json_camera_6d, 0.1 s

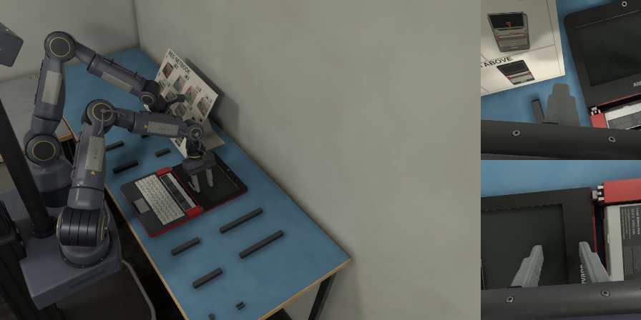R -135 95 1524, 15 89 44, -82 36 -44, 45. L -247 -98 1601, 31 62 71, 25 67 -70, 0. Base. Camera 1160, 5 -73 -68
{"right": {"position": [-0.135, 0.095, 1.524], "rotation": [0.547, 0.299, -0.782, -0.824, 0.356, -0.441], "gripper": 0.045}, "left": {"position": [-0.247, -0.098, 1.601], "rotation": [0.917, -0.395, -0.058, 0.246, 0.673, -0.697], "gripper": 0.000}, "base": [0.000, 0.000, 0.000]}

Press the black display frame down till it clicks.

{"right": {"position": [-0.107, 0.104, 1.517], "rotation": [0.548, 0.298, -0.782, -0.823, 0.358, -0.440], "gripper": 0.045}, "left": {"position": [-0.224, -0.082, 1.608], "rotation": [0.870, -0.490, 0.055, 0.400, 0.637, -0.659], "gripper": 0.000}, "base": [0.000, 0.000, 0.000]}
